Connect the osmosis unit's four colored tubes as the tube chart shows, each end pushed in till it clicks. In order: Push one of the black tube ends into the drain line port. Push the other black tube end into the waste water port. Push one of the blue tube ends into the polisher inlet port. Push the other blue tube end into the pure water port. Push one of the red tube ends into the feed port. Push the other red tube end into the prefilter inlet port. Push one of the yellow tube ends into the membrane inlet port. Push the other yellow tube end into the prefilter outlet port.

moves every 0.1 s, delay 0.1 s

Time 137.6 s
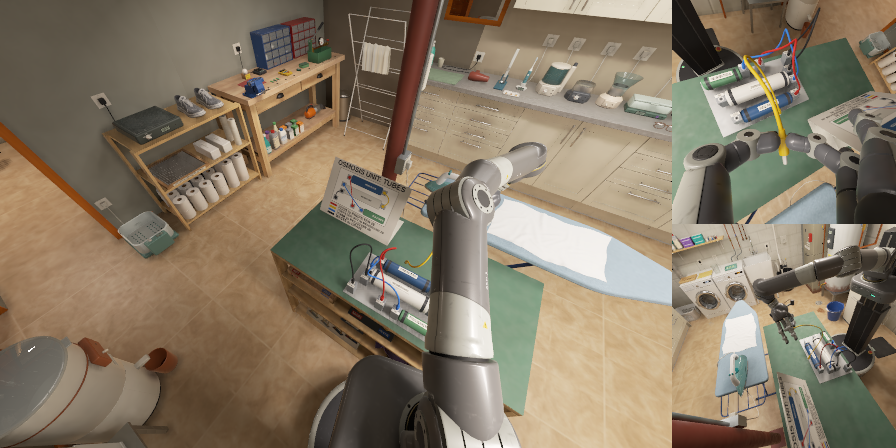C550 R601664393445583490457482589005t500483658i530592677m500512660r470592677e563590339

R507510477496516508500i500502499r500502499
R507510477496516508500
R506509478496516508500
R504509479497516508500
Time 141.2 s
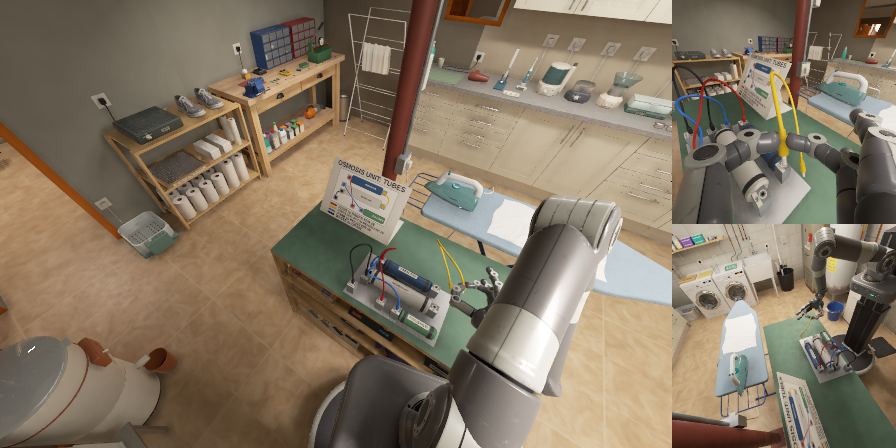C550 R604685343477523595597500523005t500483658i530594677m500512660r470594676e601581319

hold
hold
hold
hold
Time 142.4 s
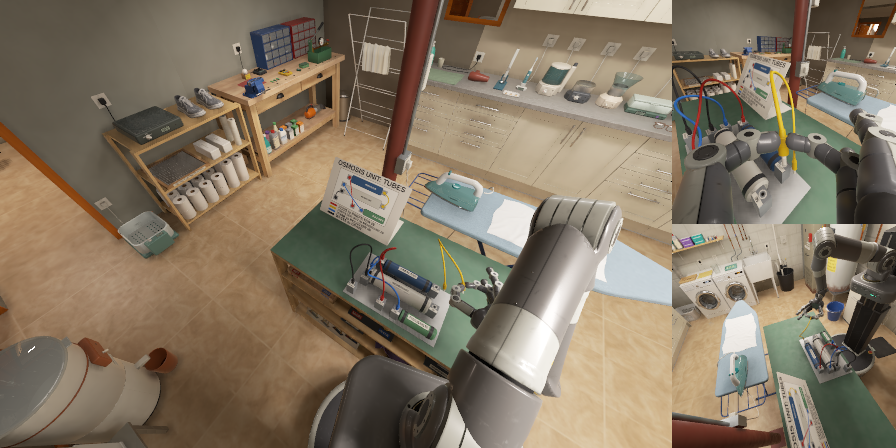C550 R604685343478523595597500523005t500483658i530594677m500512660r470594676e601581319

hold
hold
hold
hold
R501506499504500502500
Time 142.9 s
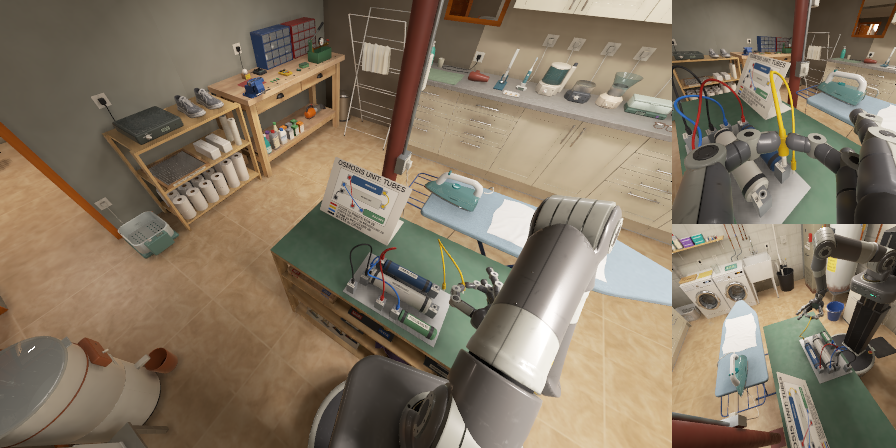C550 R604685343478523595597500523005t500483658i530594677m500512660r470594676e601581319

R503512499509499503500
R505519499511499504500m500487492
R503524499512500505500t500509495m500485491
R498531499511502505500i500499500m500486491r500499500e539551473
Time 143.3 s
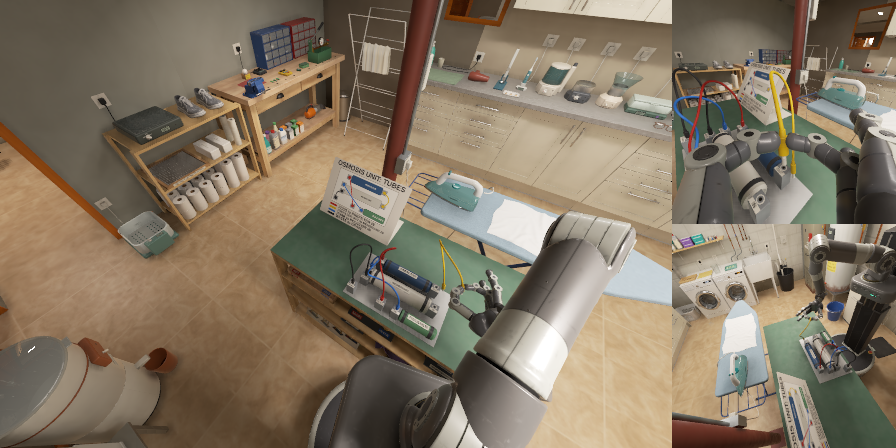C550 R605690343476511596597501524005t500483658i530594677m500512660r470594676e612591314

R494538500509504504500t500507496m500487492e530555478
R491540501506505502500t500509495m500485491e517553488
R488538502503505501500t500511494i500501499m500483489r500501500e508546495
R485531501502505500500t500512493m500480487e503537497
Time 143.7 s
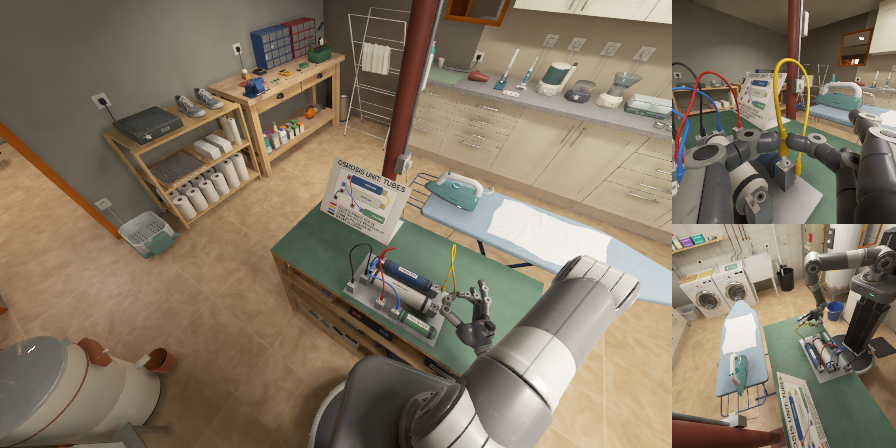C550 R603705344481496598598503519005t500483658i530593677m500512660r470593677e625614305

R483525500502504500500t500514492m500478485
R484519500502503500500t500515491m500476483
R486514500501502500500t500514492m500478485r500499500
R491507500t500512493i500499501m500480487
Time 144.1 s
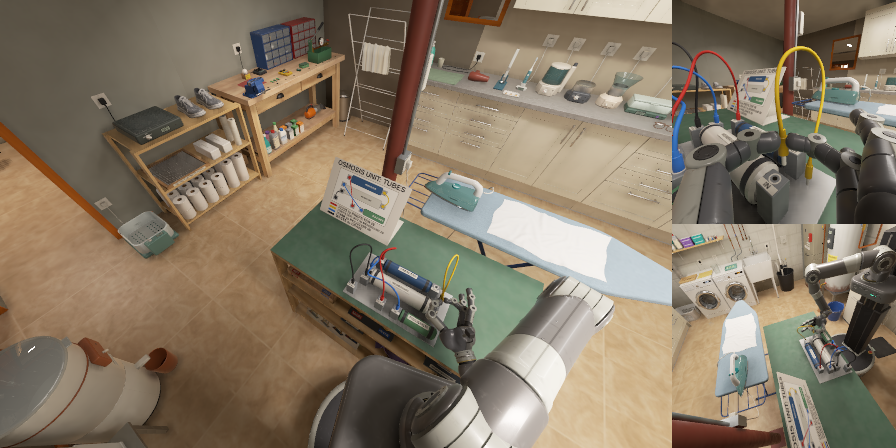C550 R597717344487492599599503513005t500484658i530594676m500512660r470595677e626630303

Rt500509495i500497502m500485491r500496501
Rt500506496m500488493r500498501
Ri500499500r500499500
Ri500501499r500502500
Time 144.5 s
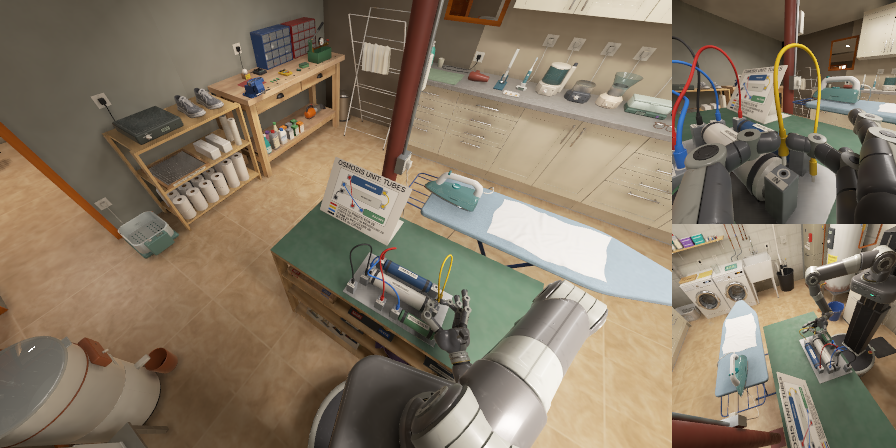C550 R594719344488491599599503513005t500484658i530592677m500512660r470592677e626632303

hold
hold
hold
R500505499500500501500
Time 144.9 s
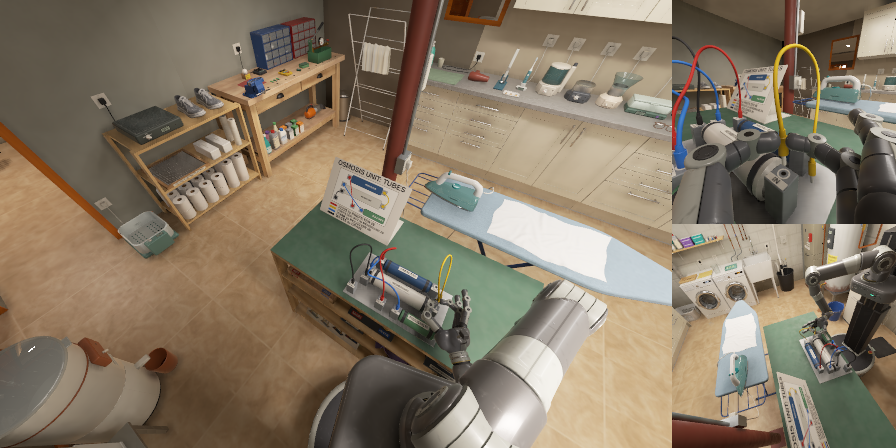C550 R594719344488492599599503513005t500483658i530593677m500512660r470594677e626632303

R500509499
R500507500
R500505500
R500504500
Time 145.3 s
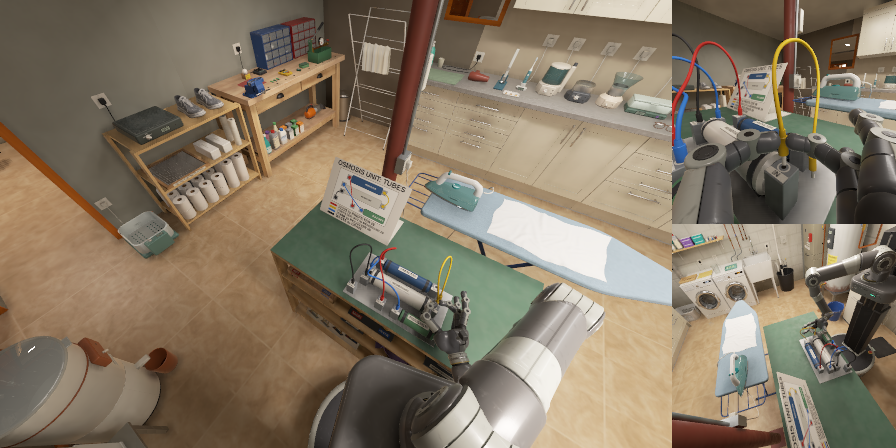C550 R595721344488491599599504513005t500483658i530593676m500512660r470594677e626635302

R500504500
R500504498
R501503497499500500500
R502502496497500500500
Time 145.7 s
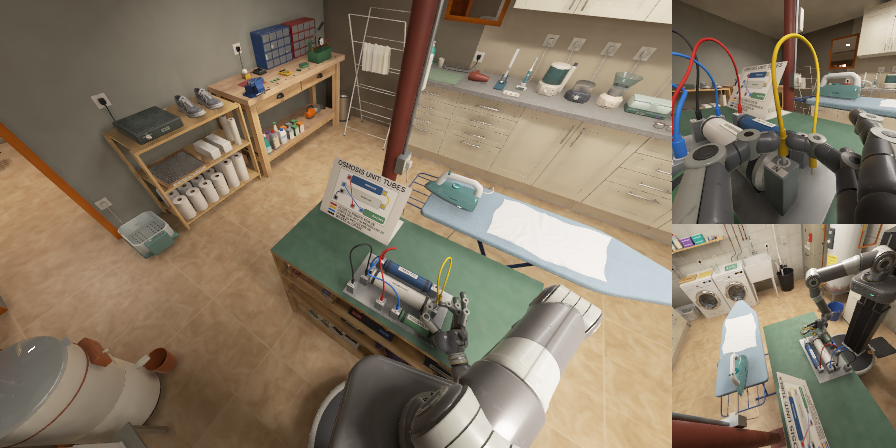C550 R595723344488491599599504513005t500483658i530593676m500512660r470594677e626637301

R502502497495500500500t500508495i500501500m500486491r500501499
Rt500510494m500484489
Rt500511494m500481488
Rt500513493m500479486
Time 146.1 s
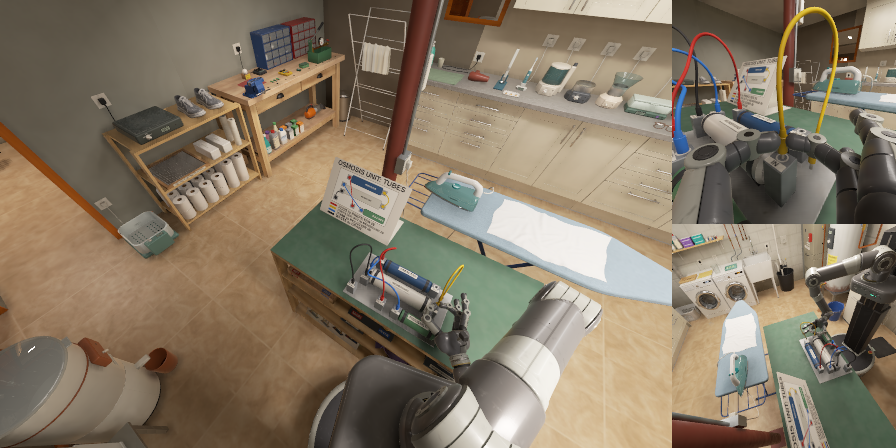C550 R595724343488496599599505513005t500483658i530594676m500512660r470594677e625634303

Rt500514492m500477484
Rt500515491m500476482
Rt500516491m500474482
hold
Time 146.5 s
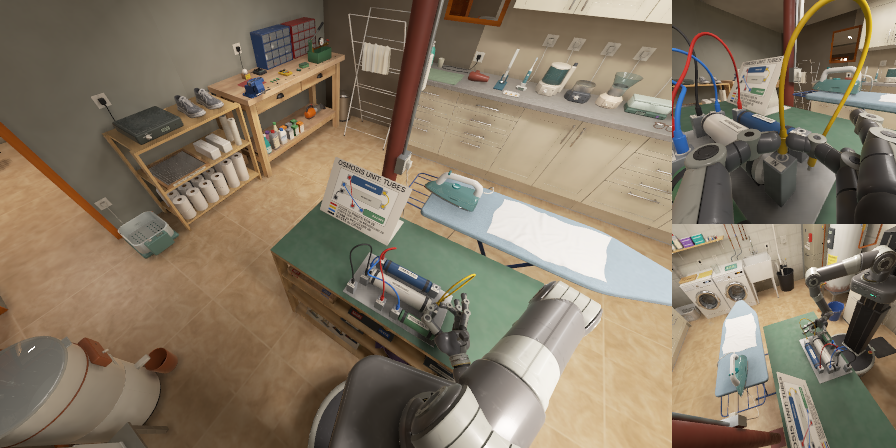C550 R595724343488496599599504513005t500484658i530594676m500512660r470595676e625634303

hold
hold
hold
hold
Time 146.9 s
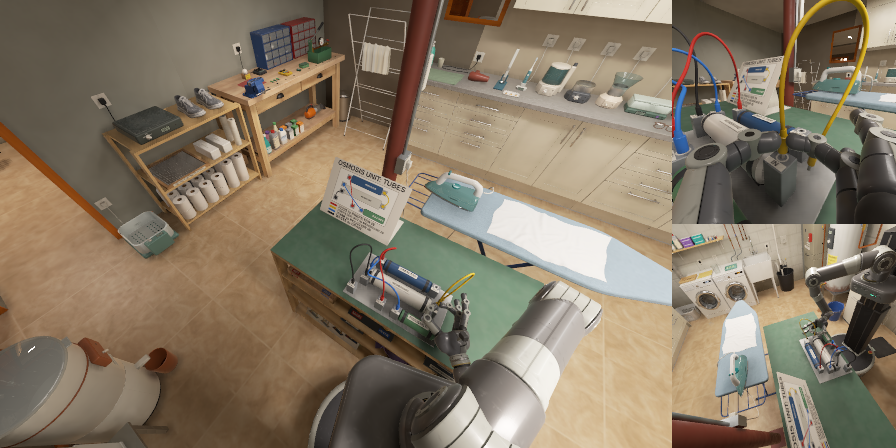C550 R595724343488496599599505513005t500484658i530594676m500512660r470595676e625634303

R500503499e498503502
R500506499
R500508500
R500507500
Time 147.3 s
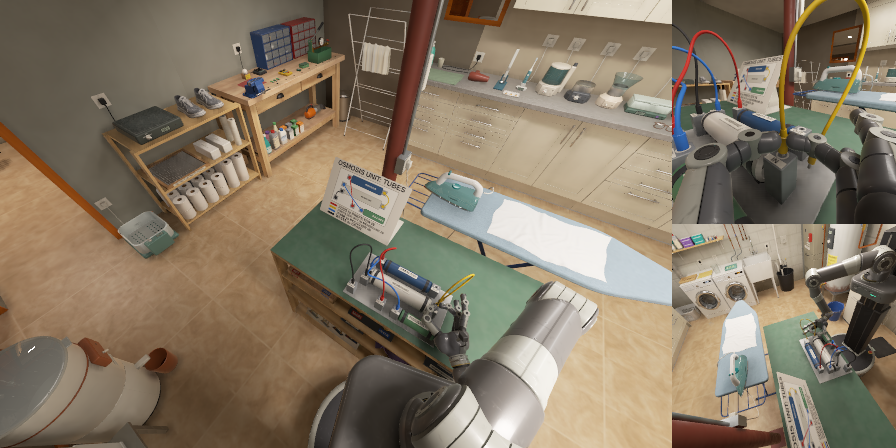C550 R595725343487496599599504513005t500484658i530594676m500512660r470595676e625636303

R500508499
R500509499
R500507500
hold
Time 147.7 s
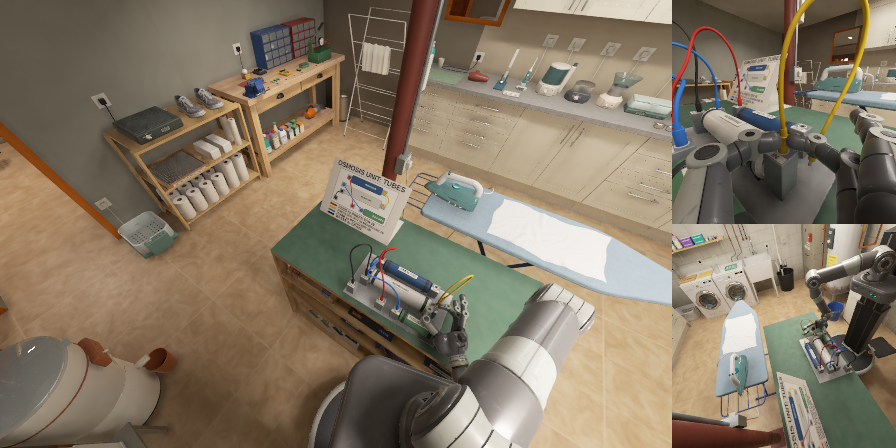C549 R595727343487495599599504513004t500485658i530594676m500512661r470595676e625638303

hold
hold
R501503499t500508495m500486492
R501501498t500501500m500499500
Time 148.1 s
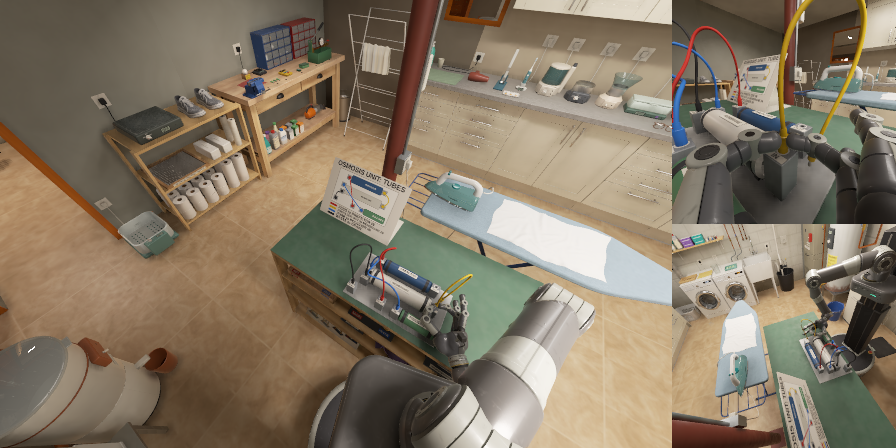C549 R595727343487496599599504513004t500485658i530594676m500512661r470595676e624637304

R502500493499500501500t500498500m500501500
R503500487499499501500t500497500m500503500
R507498485498496500500t500496499m500504499
R509497488496493499500t500491500i500513494m500510500r500512494
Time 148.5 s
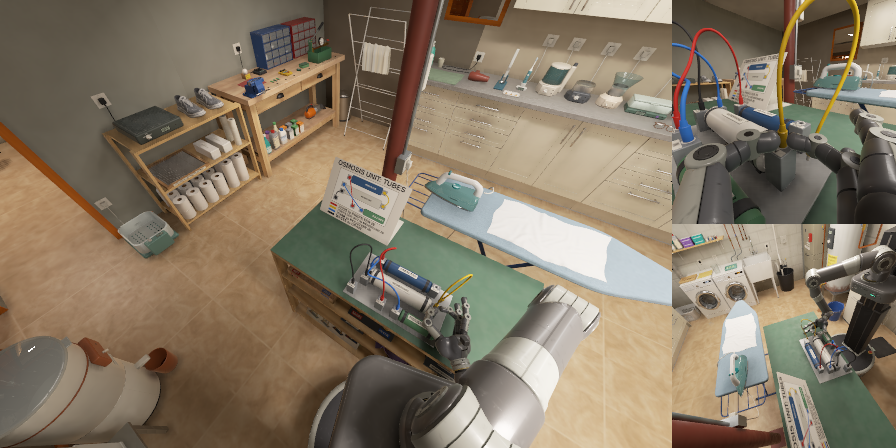C550 R596726339486497599599505514008t500483658i530594676m500514661r470595676e625637302

R511497495494490498500t500493500i500517491r500517491e491483517
R512497500493488498500t500495500i500521487m500506500r500520488
R513498504492486498500i500518487r500516489
R514499506491485497500i500514489r500514489
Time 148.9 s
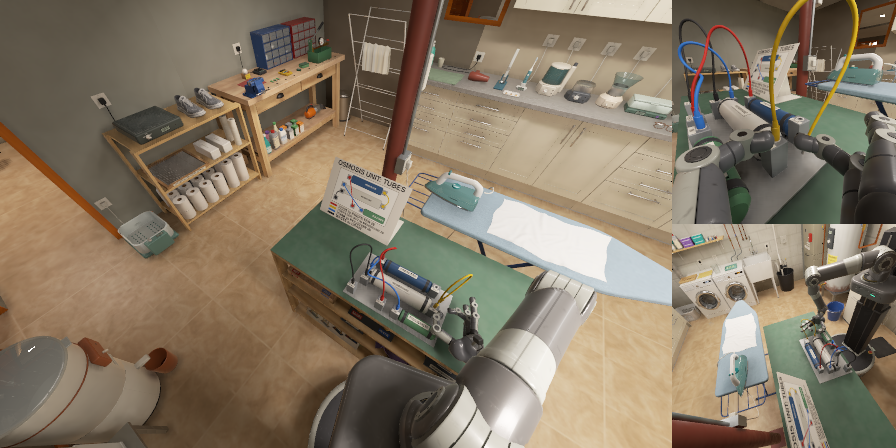C550 R601725337470507595595505529023t500476658i530612667m500522661r470612667e623630307

R513499508491485495500i500509493
R511501510492485495500i500505496r500506495
R510502511492484495500e478494524
R510503511492484494500e476496522
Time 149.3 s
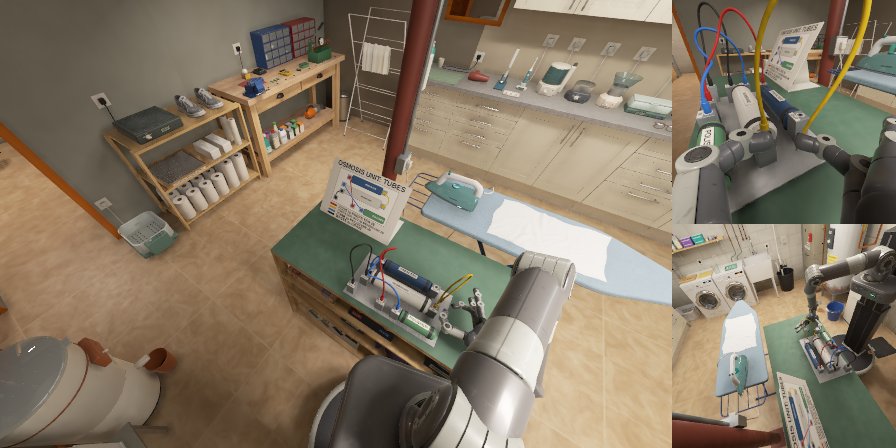C550 R605726339452520586588504548024t500475658i530624658m500523661r470623658e615623317

R509504513492485493500r500501499e476498520
R508505513493485493500e478500517
R506507513493485493500e478504516
R506507514493485493500e478505515
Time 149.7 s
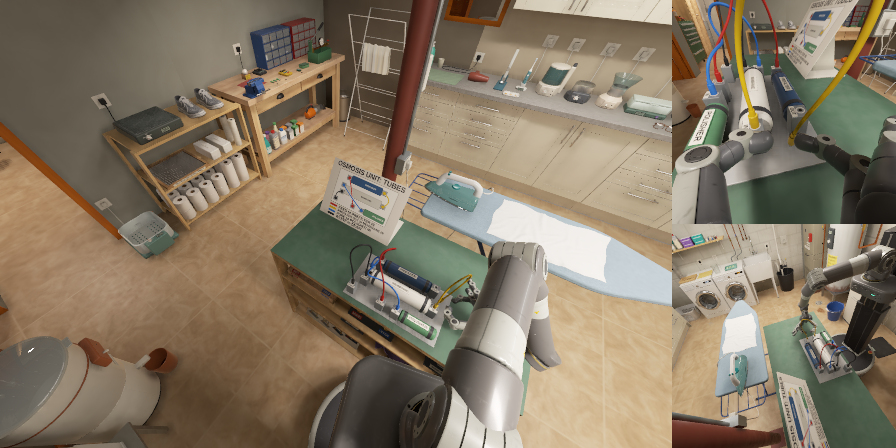C549 R610729345434536566572504569024t500475658i530625657m500523661r470624657e605624326

R505506514494486492500e480505513
R505506513495487492500e482506511
R504506512495488493500e485507509
R503506511496489494500e485508508
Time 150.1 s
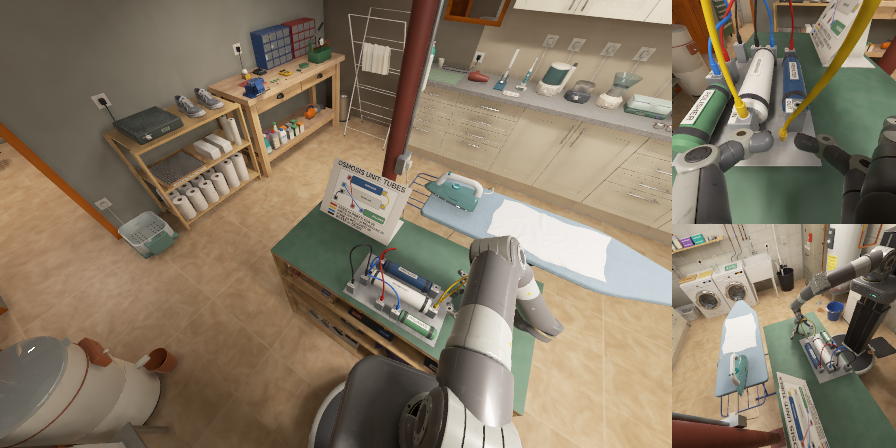C550 R612732350426549547556504583024t500475658i530625657m500523661r470625657e597626331

R502505510498492495500
R501504507498494496500
R501502504499496497500
hold
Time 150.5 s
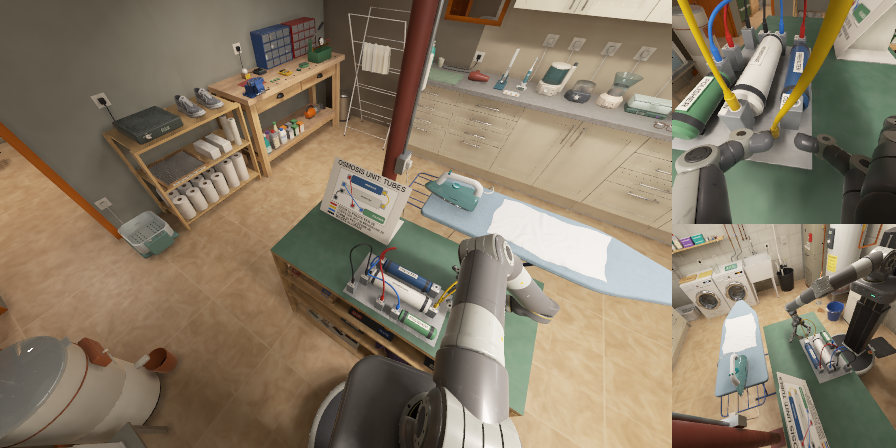C550 R612733354425555536545504589024t500475658i530625657m500523661r470625657e592628334

hold
hold
R499501499502498502500
R499502498504496504500
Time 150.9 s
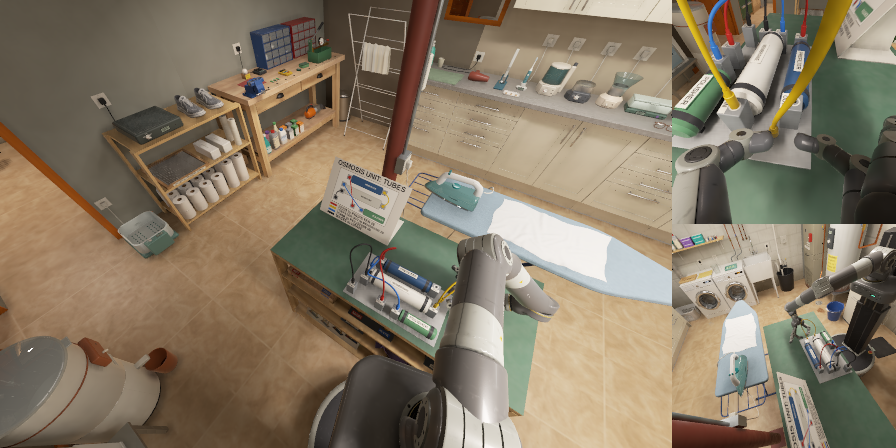C550 R612733354425555535544503590024t500475658i530625657m500523661r470625657e591629334

R499504497505495506500
R498504497506493507500
R497504497505493506500
R496504499505494506500
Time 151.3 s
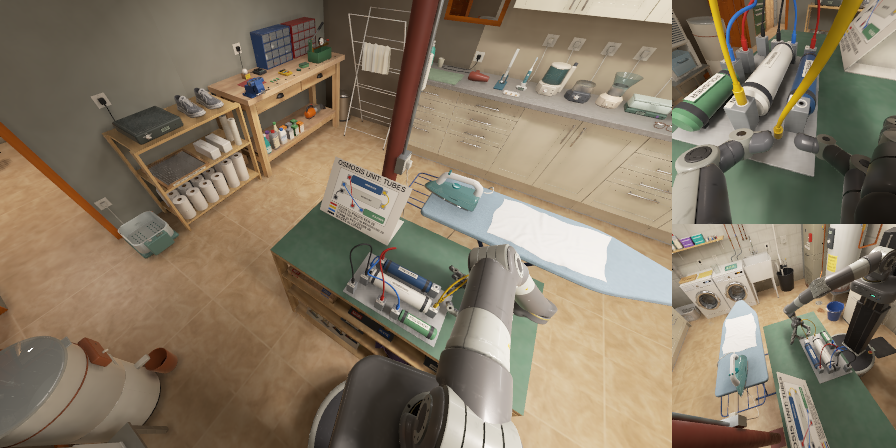C550 R611735353417546532536499593024t500475658i530625657m500523661r470625657e598633330

R493506500504495505500
R490506500503496504500
R489505502
R490505503501499501500
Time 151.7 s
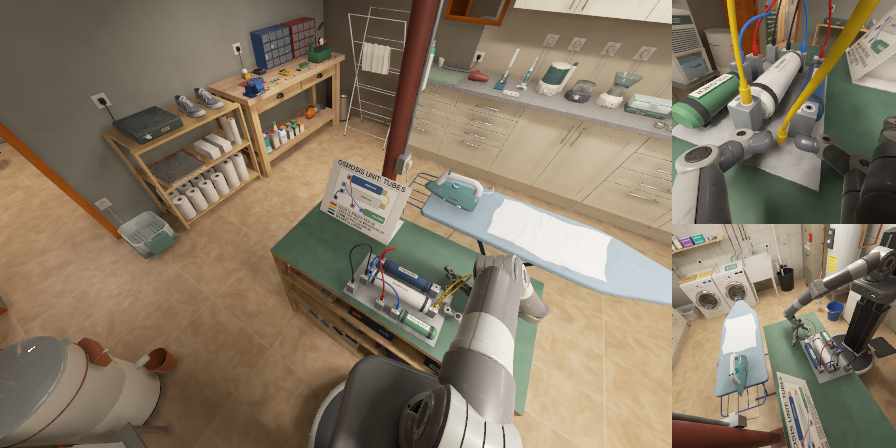C550 R608737353412538528529497596024t500475658i530625657m500523661r470625657e602638326

R494503502
hold
hold
Rt500504500m500495500
Rt500505500
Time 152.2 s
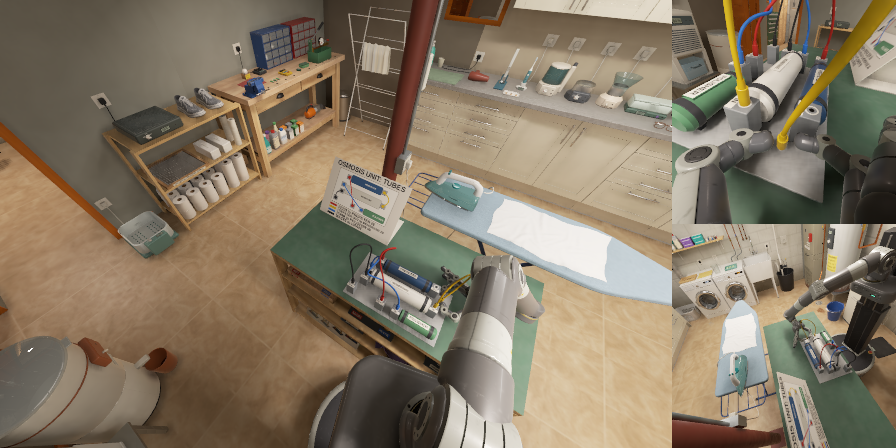C550 R606738353411537528528496596024t500475658i530625657m500523661r470625657e601639326

Rt500505500m500494500
Rt500504500m500494500
Rt500503500m500494500
Rt500503500m500494500
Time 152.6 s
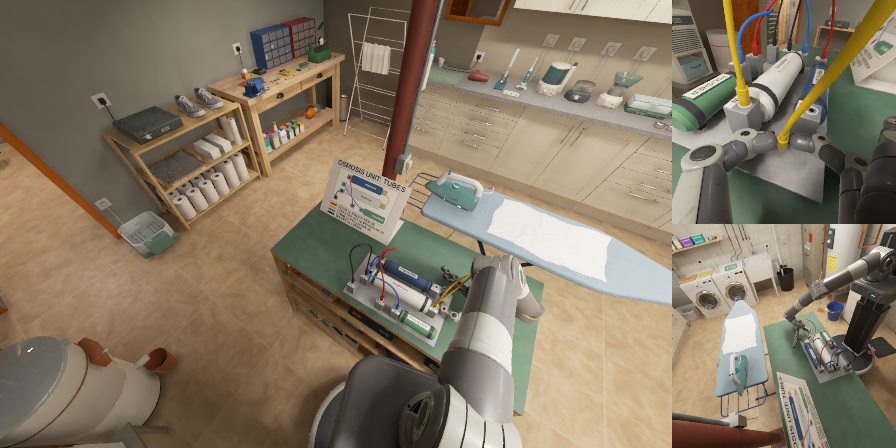C550 R606738353412538528528496596014t500480658i530625657m500517661r470625657e601639326

Rt500501498m500496497r500499501
Rt500507495i500497503m500487492r500495505
Rt500513491i500493506m500479485r500493506
Rt500515491i500492507m500477484r500493506
